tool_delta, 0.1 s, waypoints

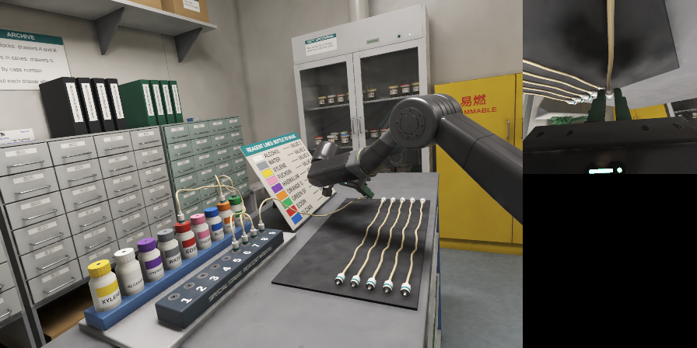R 322 308 1016, 63 71 33, -44 -3 90, 13. Base. Camera 356, -2 19 98, 99 13 0

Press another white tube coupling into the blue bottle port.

R499499453501513510487 B500500500
